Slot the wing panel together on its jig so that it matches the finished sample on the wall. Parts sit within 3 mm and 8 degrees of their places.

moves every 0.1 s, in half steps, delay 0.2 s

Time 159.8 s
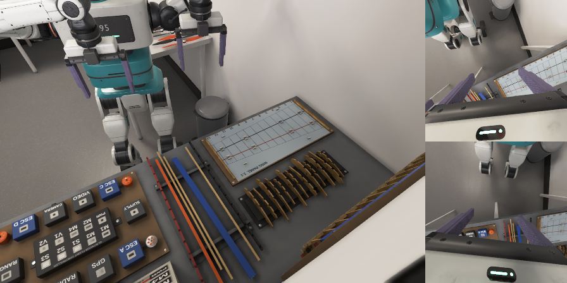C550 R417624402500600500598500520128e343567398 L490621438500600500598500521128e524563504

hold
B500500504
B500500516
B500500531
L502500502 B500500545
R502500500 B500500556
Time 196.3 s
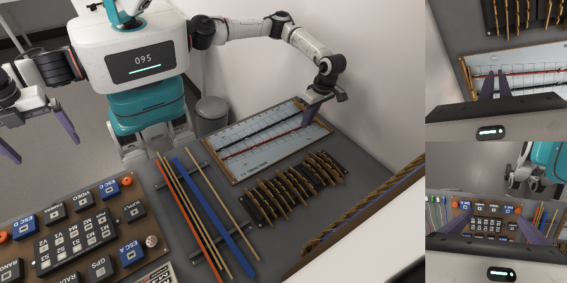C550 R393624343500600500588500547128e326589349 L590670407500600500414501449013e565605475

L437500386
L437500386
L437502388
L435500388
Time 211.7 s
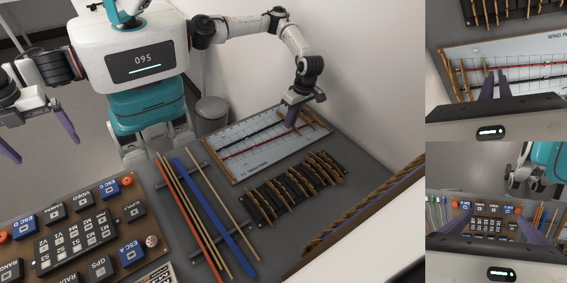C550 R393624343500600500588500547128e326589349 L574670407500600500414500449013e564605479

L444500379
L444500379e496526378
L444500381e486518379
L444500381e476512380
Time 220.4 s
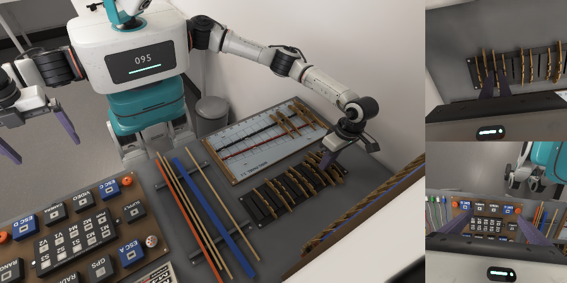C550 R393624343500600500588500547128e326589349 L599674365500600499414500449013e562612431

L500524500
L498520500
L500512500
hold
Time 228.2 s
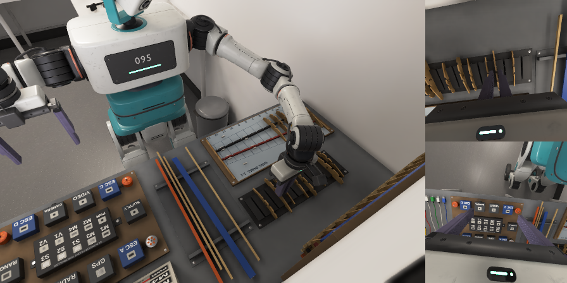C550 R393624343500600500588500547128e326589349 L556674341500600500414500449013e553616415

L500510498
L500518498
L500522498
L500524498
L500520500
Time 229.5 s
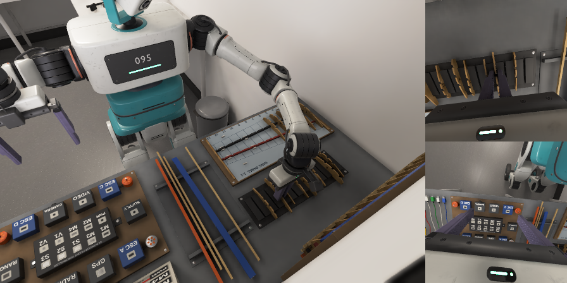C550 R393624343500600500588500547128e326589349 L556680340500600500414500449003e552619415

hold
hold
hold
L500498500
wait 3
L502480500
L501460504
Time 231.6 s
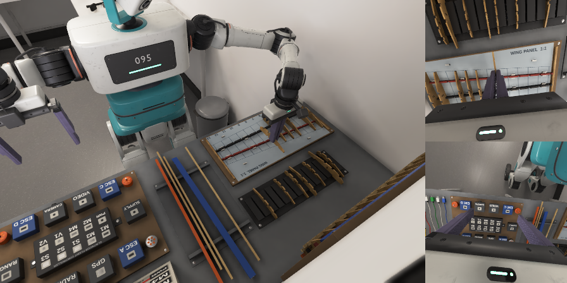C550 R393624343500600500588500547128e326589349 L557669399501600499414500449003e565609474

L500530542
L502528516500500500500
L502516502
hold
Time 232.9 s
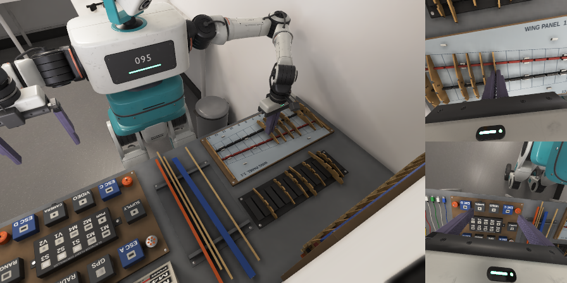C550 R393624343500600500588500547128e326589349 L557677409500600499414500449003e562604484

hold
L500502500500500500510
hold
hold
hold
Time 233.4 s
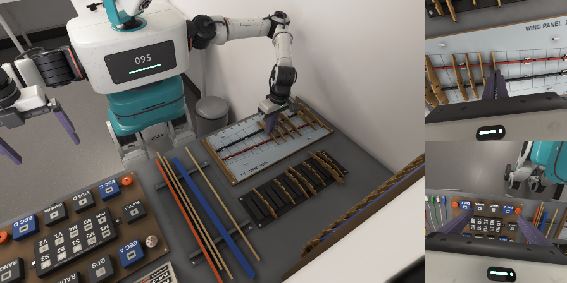C550 R393624343500600500588500547128e326589349 L557678409500600499414500449004e562604484

hold
hold
L505488497
L514470490
L536462473
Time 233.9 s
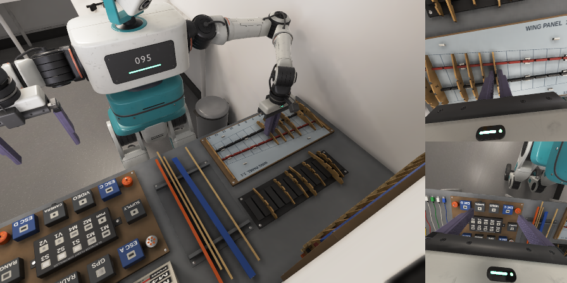C550 R393624343500600500588500547128e326589349 L557678409500600500414500449013e562604484

L569468453
L594482436e516528429
L607492426e514530413
L614498421e512524401
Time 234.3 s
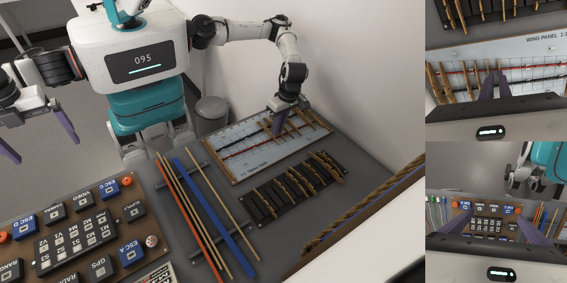C550 R393624343500600500588500547128e326589349 L568671402500600499414500449013e565608475

L616502419e505520390
L609500424
L592502436
L582502445
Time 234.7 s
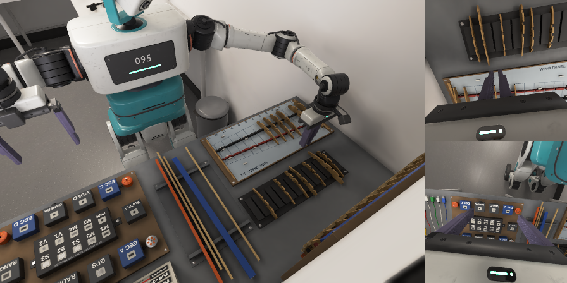C550 R393624343500600500588500547128e326589349 L592671385498600500414499449013e566613451

L567508455
L549518466
L531516482501500496500
hold
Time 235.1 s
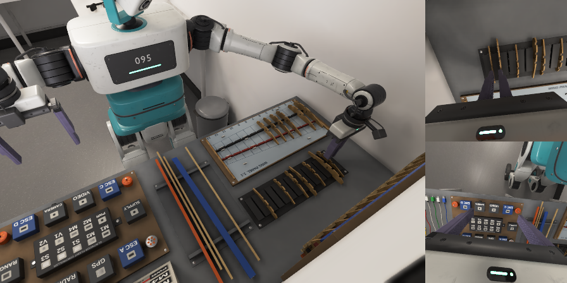C550 R393624343500600500588500547128e326589349 L607671375498600500414498449013e563611435

hold
hold
hold
hold
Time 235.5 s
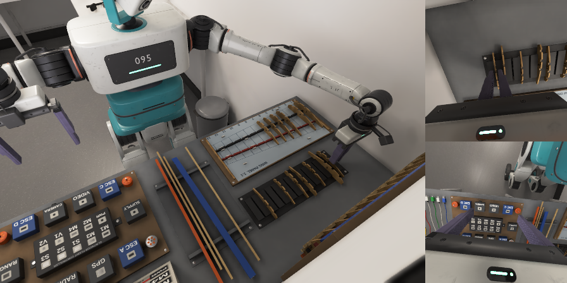C550 R393624343500600500588500547128e326589349 L610673373500600500414500449013e561610429

L502510500
L502518500
L500524500
L500524500
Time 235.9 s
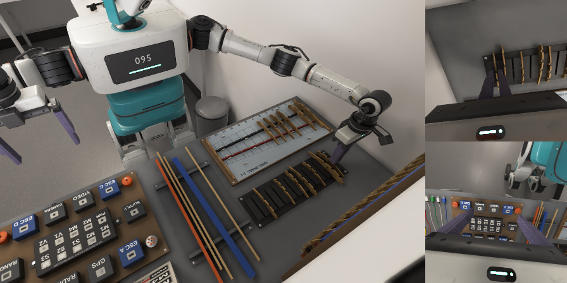C550 R393624343500600500588500547128e326589349 L611675373500600500414500449013e561610429

L500520500
L500512500
hold
hold
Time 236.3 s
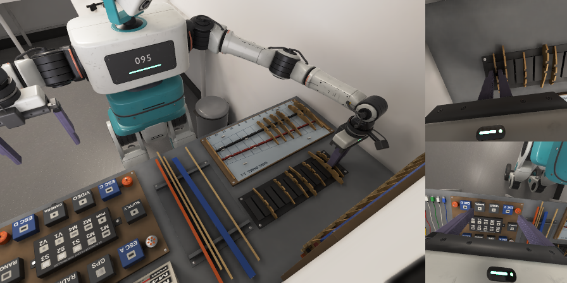C550 R393624343500600500588500547128e326589349 L611679373500600500414500449013e561612429

L500500500500500500487
hold
hold
hold
hold
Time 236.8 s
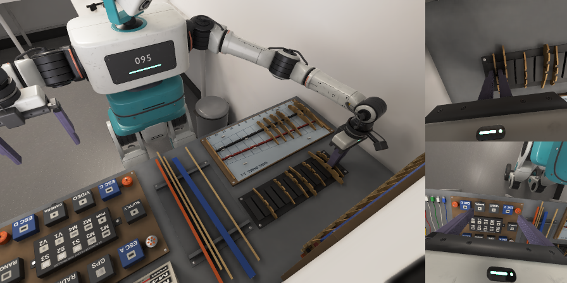C550 R393624343500600500588500547128e326589349 L611680373500600500414500449004e561612429

hold
hold
hold
L500484500
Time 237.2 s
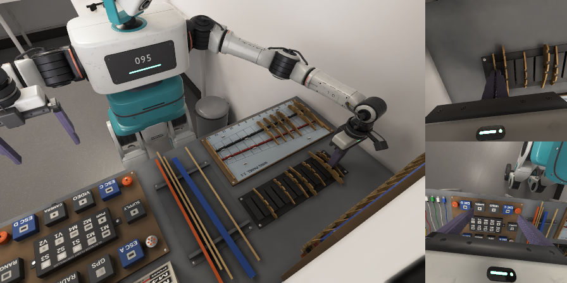C550 R393624343500600500588500547128e326589349 L611680373500600500414500449003e561612429

L498466500
L485450506
L468446512
L444464523
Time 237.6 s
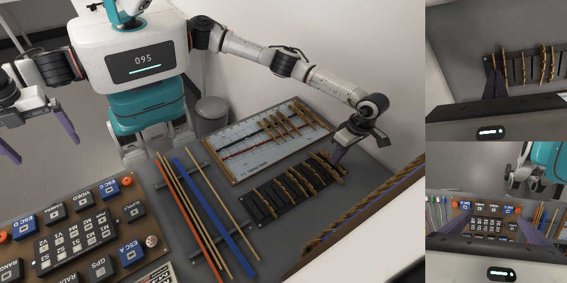C550 R393624343500600500588500547128e326589349 L609673373500600500414500449003e562610432

L421486534
L402498541
L387500545
L383502546
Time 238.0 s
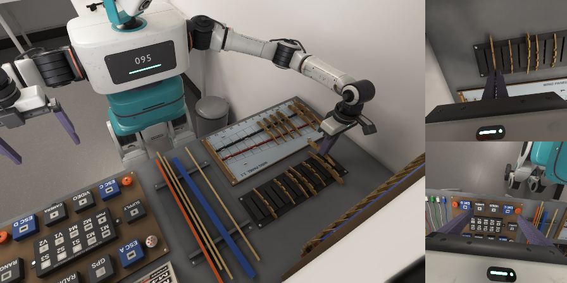C550 R393624343500600500588500547128e326589349 L594668379502600500414501449003e566612449

L382502548
L382502548
L383500546
L385500545
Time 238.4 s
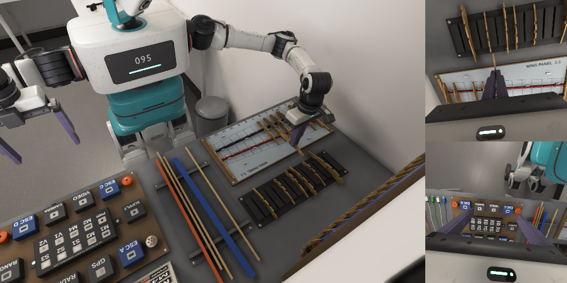C550 R393624343500600500588500547128e326589349 L568668390502600499414501449003e566612464

L389502543
L410514536
L436528526
L464532513
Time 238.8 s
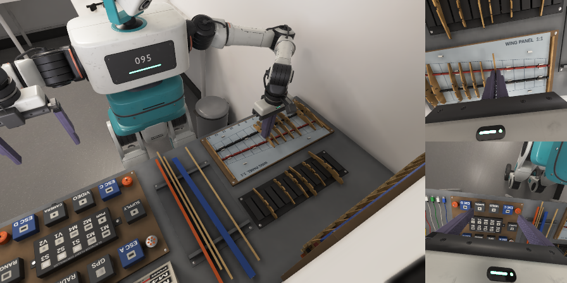C550 R393624343500600500588500547128e326589349 L546669399501600500414501449003e565611471

L485526504
L496516499
hold
hold
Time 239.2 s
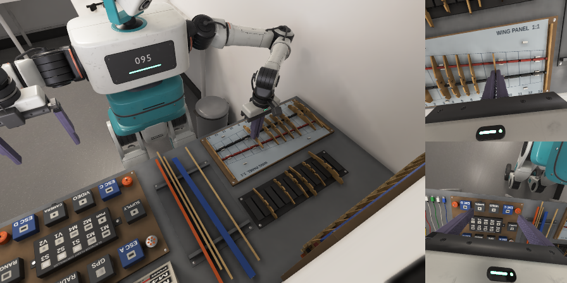C550 R393624343500600500588500547128e326589349 L541675401500600500414500449003e565612472

hold
L500504500
L500508500
L500510500
L500510500
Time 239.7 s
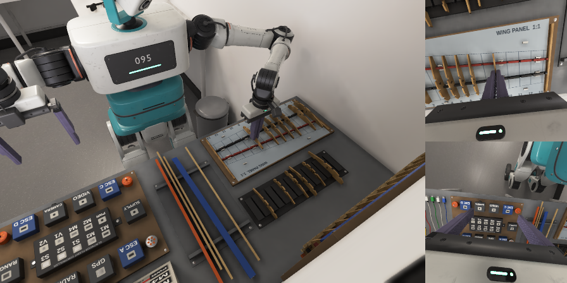C550 R393624343500600500588500547128e326589349 L541676400500600500414500449003e565612472

L500512500
L500512500
hold
hold
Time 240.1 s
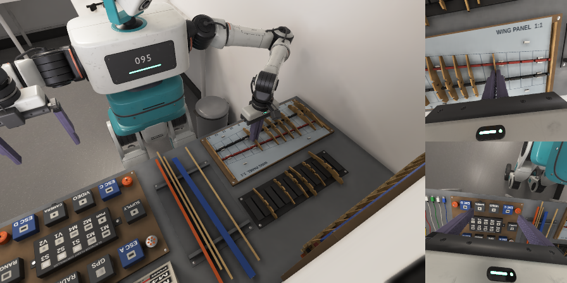C550 R393624343500600500588500547128e326589349 L541678401500600500414500449003e565613472

L500500500
hold
hold
hold
L500500500500500500510
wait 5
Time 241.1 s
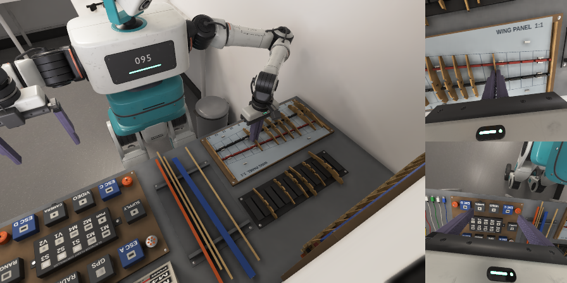C550 R393624343500600500588500547128e326589349 L541678401500600500414500449013e565613472

L503494496
L508480487
L518470470
L538472443
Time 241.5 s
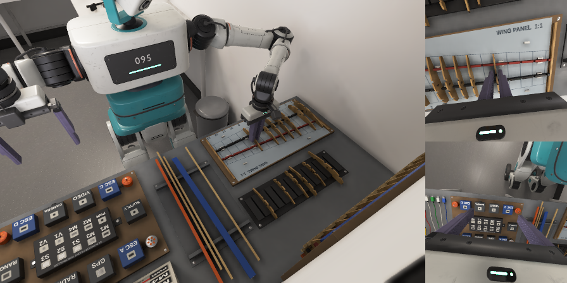C550 R393624343500600500588500547128e326589349 L542676399500600500414500449013e565613471

L556482419
L566492402
L571498395
L573500391
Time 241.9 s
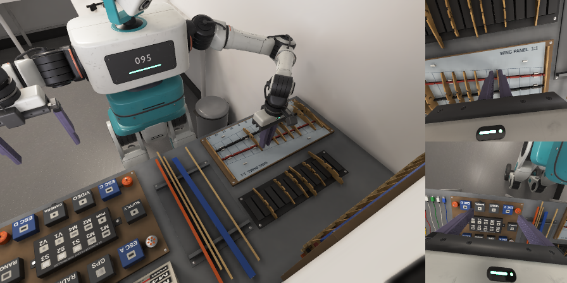C550 R393624343500600500588500547128e326589349 L553672383499600500414500449013e565617456

L573502393
L568504398
L561504411
L543508437
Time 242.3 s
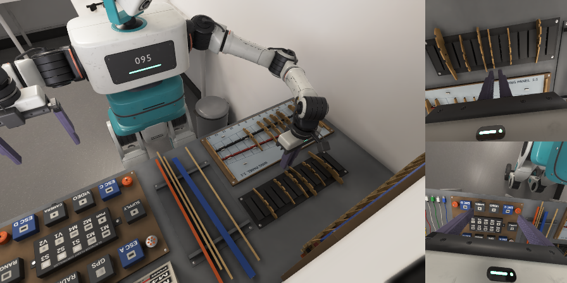C550 R393624343500600500588500547128e326589349 L568672361498600501414499449013e561617434

L527510463
hold
L505502497
hold
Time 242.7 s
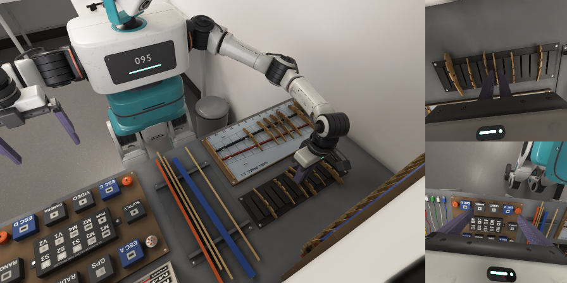C550 R393624343500600500588500547128e326589349 L574673352499600501414500449013e558616424

hold
L500510498
L500520498
L500526498
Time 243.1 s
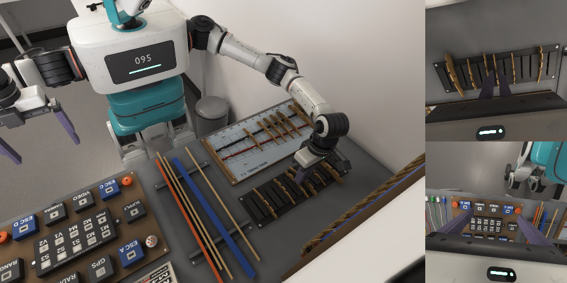C550 R393624343500600500588500547128e326589349 L574674351500600500414500449013e558616424

L500524500
L500518500
L502512500
hold
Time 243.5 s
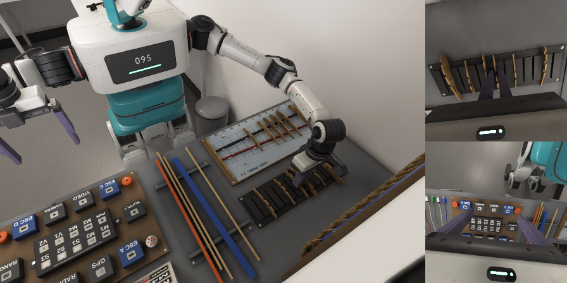C550 R393624343500600500588500547128e326589349 L574679351500600500414500449013e557618424

hold
L500500500498500500487
hold
hold
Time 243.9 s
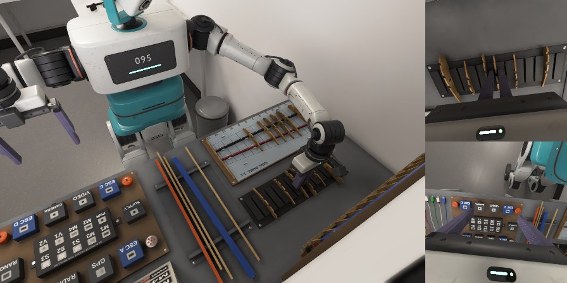C550 R393624343500600500588500547128e326589349 L575680351500600500414500449013e557618424

hold
hold
hold
hold
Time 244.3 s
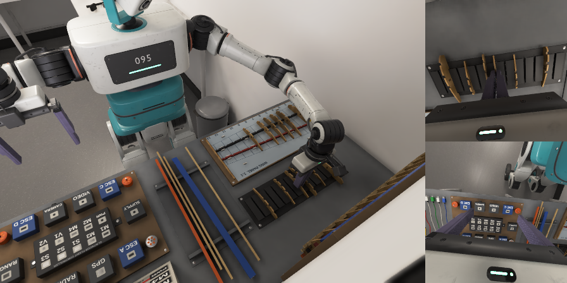C550 R393624343500600500588500547128e326589349 L575680351500600499414500449003e558618425

hold
L500482500
L498464502
L486452510
L473452522
L450468544
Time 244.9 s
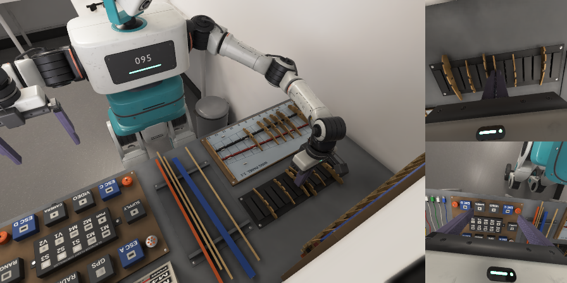C550 R393624343500600500588500547128e326589349 L574675352500600499414500449003e559616426

L425488560
L411498573
L405500578
L402502581
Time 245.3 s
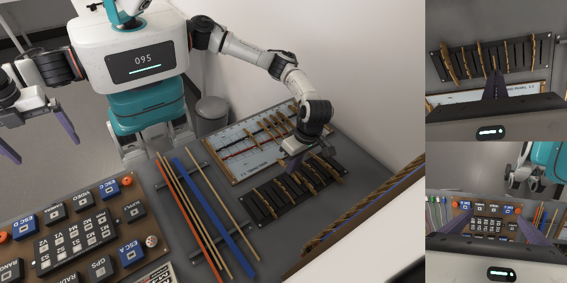C550 R393624343500600500588500547128e326589349 L561669362501600498414500449003e563618438

L402502581
L402502579
L407504574
L423514560
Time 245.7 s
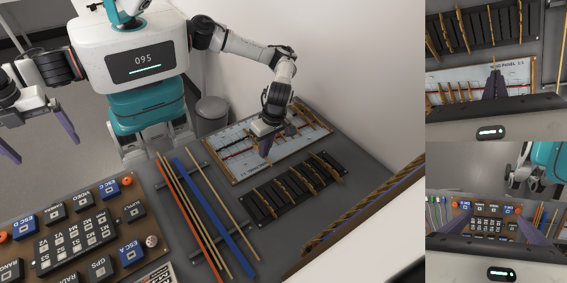C550 R393624343500600500588500547128e326589349 L540669379501600498414500449003e564619450

L445522545
L468526524
L486526510
hold
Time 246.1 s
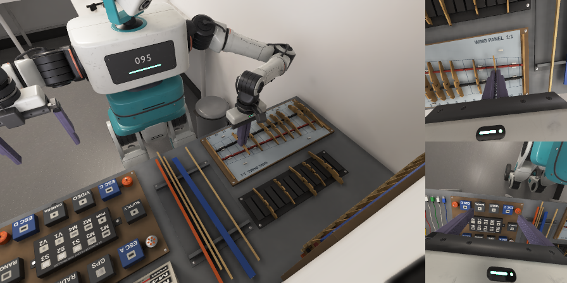C550 R393624343500600500588500547128e326589349 L527671390501600499414500449003e564620453

L500506500
hold
hold
L500502500
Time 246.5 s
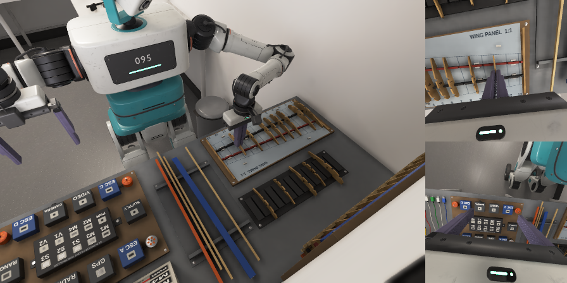C550 R393624343500600500588500547128e326589349 L525675391500600499414500449003e564622454

L500506500
L500510500
L500512500
L500512500
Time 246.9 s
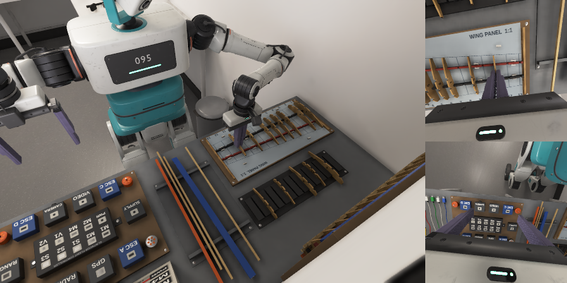C550 R393624343500600500588500547128e326589349 L525676391500600499414500449003e564622455

L500510500
L500506500
hold
hold
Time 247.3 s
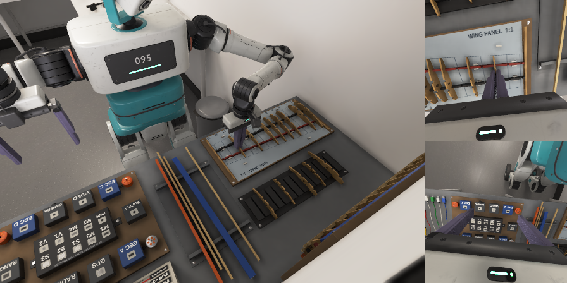C550 R393624343500600500588500547128e326589349 L525678391500600499414500449003e564623455

L500502500500500500510
hold
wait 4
L505490497
L513474494
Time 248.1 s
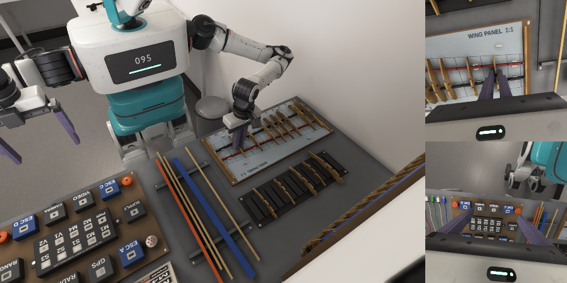C550 R393624343500600500588500547128e326589349 L525678391500600499414500449013e564623455

L536466485
L567472471
L592484460
L612494451
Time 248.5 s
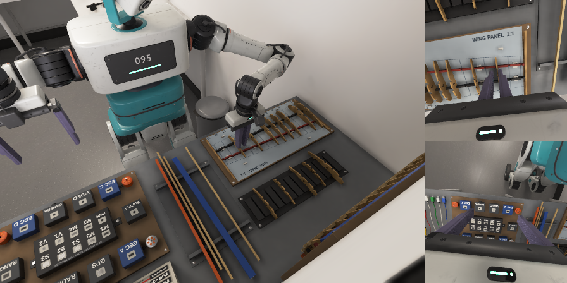C550 R393624343500600500588500547128e326589349 L531673389500600499414500449013e564620455

L618498448
L620500446
L620500446
L620502446
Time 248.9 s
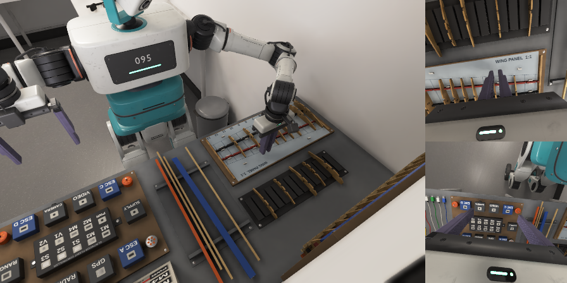C550 R393624343500600500588500547128e326589349 L555671378499600500414499449013e565618451

L618502448
L612502451
L592504460
L564510472
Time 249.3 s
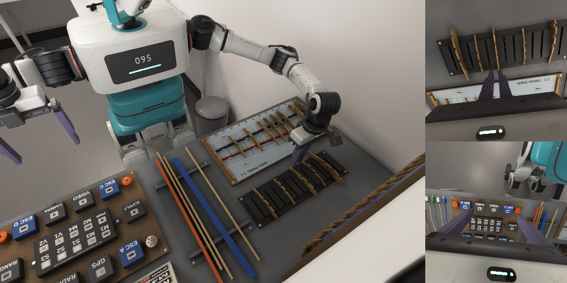C550 R393624343500600500588500547128e326589349 L577672369499600500414499449013e564617441

L537510483
hold
hold
L500500500500500498500
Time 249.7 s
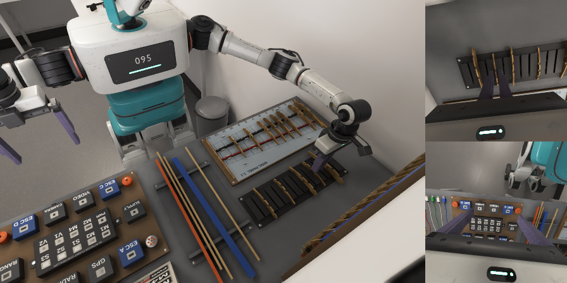C550 R393624343500600500588500547128e326589349 L592673362499600500414499449013e561614430

hold
hold
L500510498
L500520498
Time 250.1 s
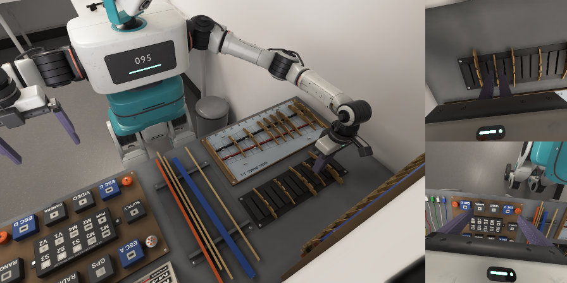C550 R393624343500600500588500547128e326589349 L592673362500600500414500449013e561614430

L500526498
L500524500
L500518500
L502512500
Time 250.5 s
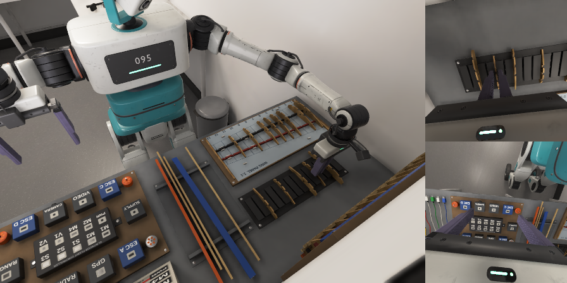C550 R393624343500600500588500547128e326589349 L592678362500600500414500449013e560616430

hold
L500502500
L500500500500500500487
L500500500
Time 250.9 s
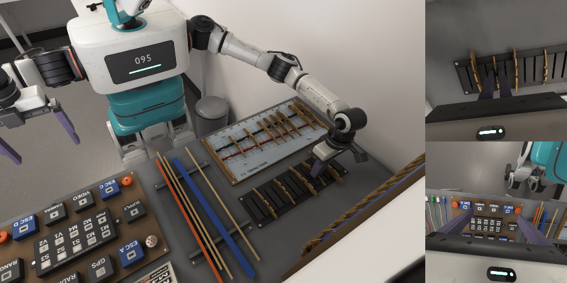C550 R393624343500600500588500547128e326589349 L592680362500600500414500449013e560617430

hold
hold
hold
hold
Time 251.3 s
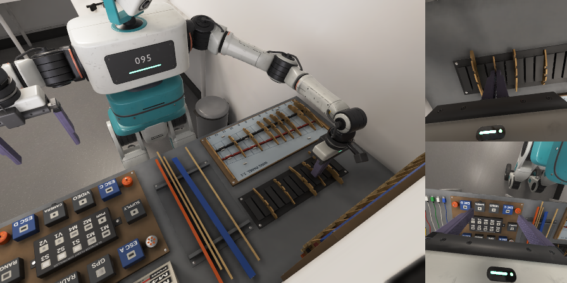C550 R393624343500600500588500547128e326589349 L592680362500600500414500449003e560617430

L500482500
L498462502
L483450506
L462450511
L432468523
